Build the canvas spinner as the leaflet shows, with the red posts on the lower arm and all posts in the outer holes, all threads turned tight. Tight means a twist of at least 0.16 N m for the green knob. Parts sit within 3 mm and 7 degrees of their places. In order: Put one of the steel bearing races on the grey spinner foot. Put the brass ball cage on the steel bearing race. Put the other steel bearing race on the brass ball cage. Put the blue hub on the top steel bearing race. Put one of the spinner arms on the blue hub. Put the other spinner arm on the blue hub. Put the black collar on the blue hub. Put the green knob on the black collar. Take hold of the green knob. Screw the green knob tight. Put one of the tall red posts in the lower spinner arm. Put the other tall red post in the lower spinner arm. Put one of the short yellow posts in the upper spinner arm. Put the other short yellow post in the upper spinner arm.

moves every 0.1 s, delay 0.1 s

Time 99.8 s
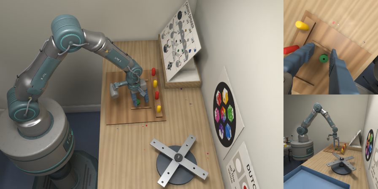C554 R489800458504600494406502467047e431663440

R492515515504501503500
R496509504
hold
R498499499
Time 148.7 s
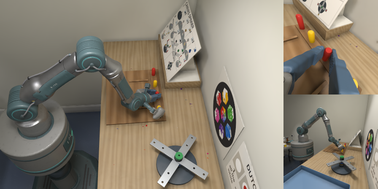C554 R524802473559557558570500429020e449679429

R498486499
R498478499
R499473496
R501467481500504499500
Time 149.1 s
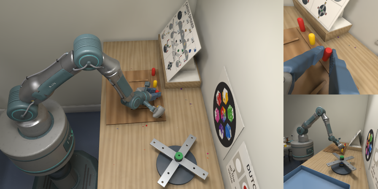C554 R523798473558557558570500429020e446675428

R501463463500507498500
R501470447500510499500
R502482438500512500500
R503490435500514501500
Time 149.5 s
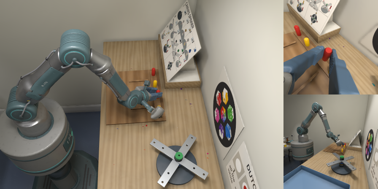C554 R524783455566556550561499421020e436663417

R502493434500514502500
R501494434500514502500
R501494434499514501500
R502493434499515501500
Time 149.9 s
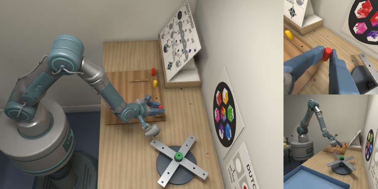C554 R525781430572558538546501411020e433661409

R501494433500515501500
R501494433500514500500
R502494434499514500500
R502493434499514500500
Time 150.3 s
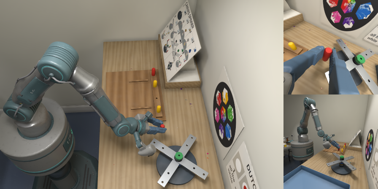C554 R526778397578559521524501403020e428659396

R501493434499514499500
R501493434499513498500
R501494435499513498500
R501498437499512499500
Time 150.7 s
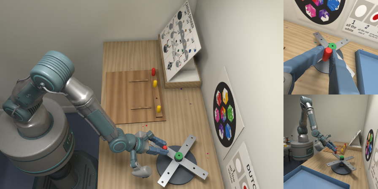C554 R526776371581558507507501400020e426659388

R501502441499511499500
R501506456499508499500
R500510473499505500500
R500513488
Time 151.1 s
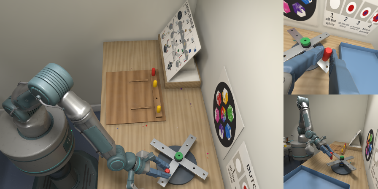C554 R527778345582557493492500400020e427664378

R499513497500501500500
R499508500500501500500
hold
hold
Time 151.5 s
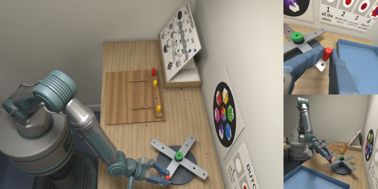C554 R527783343582557492490500401020e429667376

hold
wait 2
R500498503
hold
hold
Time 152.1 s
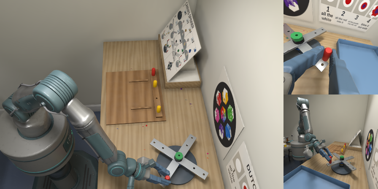C554 R527783343582557492490500401020e430667377

hold
R494501502
R489503503
R489503503
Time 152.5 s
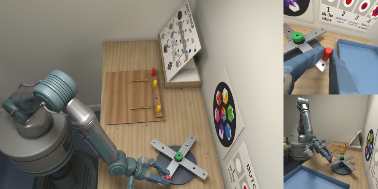C554 R526783344582557492490500401020e429667376

R492502502
R495502501
R497501501
R498501501
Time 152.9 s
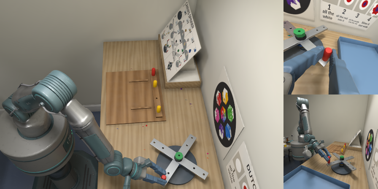C554 R523785344582557492490500401020e429667376

R498501501
R499501501
R499500501
R499500501
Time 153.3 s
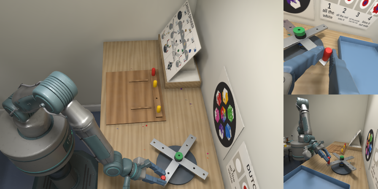C554 R523786344582557492490500401020e429667375

R499500501
hold
R499499501
hold
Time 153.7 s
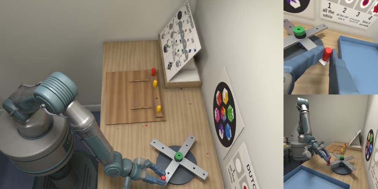C554 R523787344582557492490500401020e430668375

hold
R499500502
R499501502
R499501501
R499500501
hold
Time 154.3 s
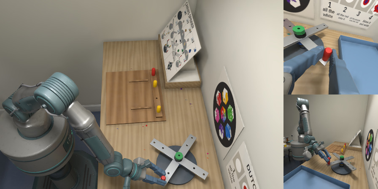C554 R523787344582557492490500401020e430668375

R499499501
hold
hold
R499498501500500500510
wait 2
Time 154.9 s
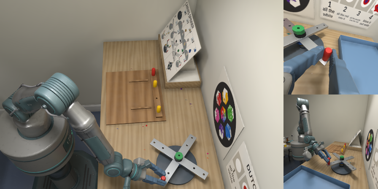C554 R523788344582557492490500401021e430669375

hold
hold
hold
hold
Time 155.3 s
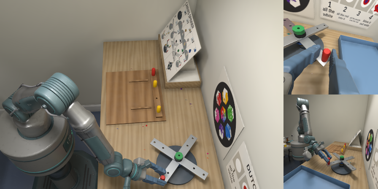C554 R523788344582557492490500401030e430669375

hold
R498498500
R497496499
R491491500
R485486505
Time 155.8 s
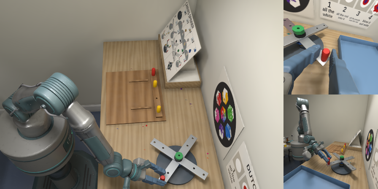C554 R522786344582557492490500401030e429667375

R478480520500498500500
R475479538501496501500
R482486553501494502500
R491496563502491503500
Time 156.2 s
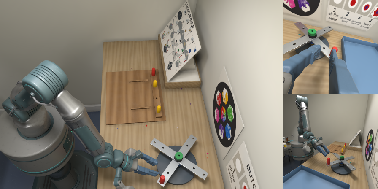C554 R513779355581558495493501400030e423660380

R498503567502489503500
R500505567502488502500
R500505567501487502500
R499505568501487502500
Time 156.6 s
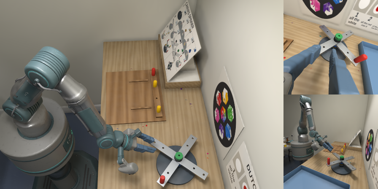C554 R513781387578562511511503401030e424656394

R500505568501487501500
R500506568501487501500
R500506567501487501500
R500505567501486500500
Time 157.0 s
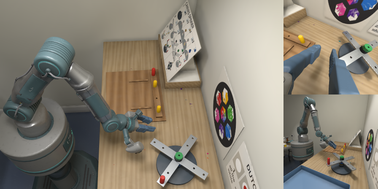C554 R513784412574563523527504404030e427656402

R500505567501486500500
R500505567501486499500
R499505567501486499500
R499505567501487499500
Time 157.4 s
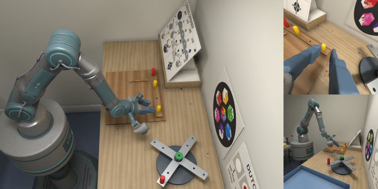C554 R513786441568562538546504411030e431659414

R500505566501487498500
R500505566501487497500
R500505566501488497500
R500504566501488497500
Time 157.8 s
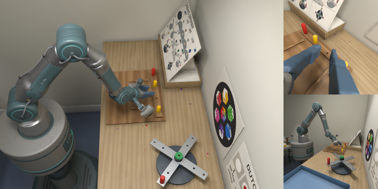C554 R513789473561560551563503422030e435664431

R500505566501488497500
R500506565502489496500
R501509562502490496500
R502512555502491497500
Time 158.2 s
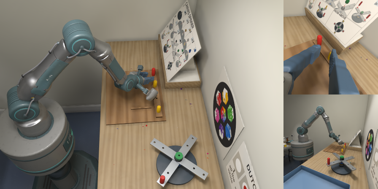C554 R514792498556557560573500432030e437670441

R504514538
R504513521501498499500
R502507508
hold
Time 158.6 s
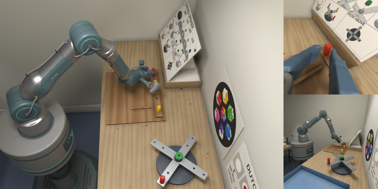C554 R516798513553555565578500437030e441679451

hold
R499499499
hold
R500499499
R500499498
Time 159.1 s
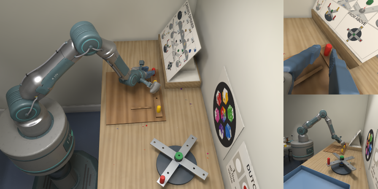C554 R516798513553555565578500437030e442679451

hold
hold
hold
R504503505
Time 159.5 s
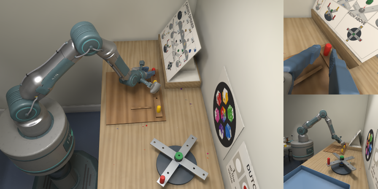C554 R516799512553555565578500437030e442679451

R510507510
R510508511
R506505508
R502502504
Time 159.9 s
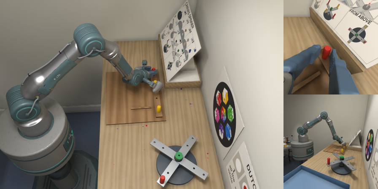C554 R520802517553555565578500437030e444683453

hold
hold
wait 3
R499497499
hold
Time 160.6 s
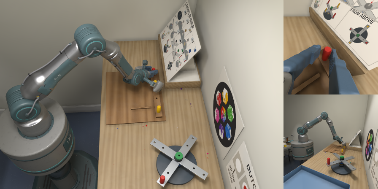C554 R520802517553555565578500437030e444684454

hold
hold
R498499500501500500470
R497499500
hold
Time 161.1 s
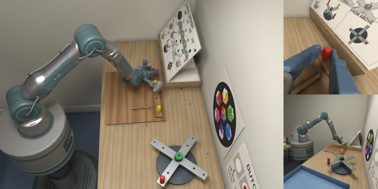C554 R520802518553554565578500437021e444684454

hold
hold
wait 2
R499492500
R499486499
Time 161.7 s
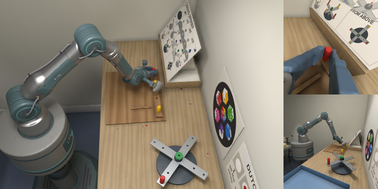C554 R520802518553554565578500437020e444684454

R499480498
R501476494
R507469482501501499500
R513464467503502498500
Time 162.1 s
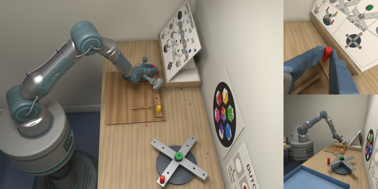C554 R520793516553554565578500437020e440677450

R518465455504503497500
R521470449504503498500
R522474447504503498500
R523475446504503498500
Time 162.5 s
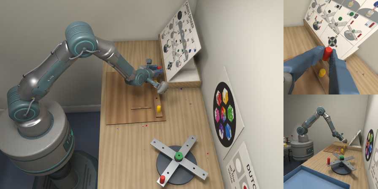C554 R528781499557550566575501434020e440671439

R522475445504502498500
R522475445504501498500
R522476445503501498500
R522476446502500497500
